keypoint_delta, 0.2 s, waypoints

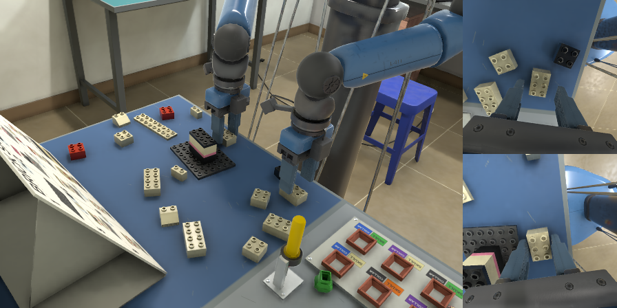R 20 519 781, 0 100 0, 74 0 67, 38. L 163 492 592, 0 100 0, 77 0 64, 52. Base. Camera 539, 4 59 80, 100 -7 0

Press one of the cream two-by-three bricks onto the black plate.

R500503500500500500500501500 L500500500 B500500500
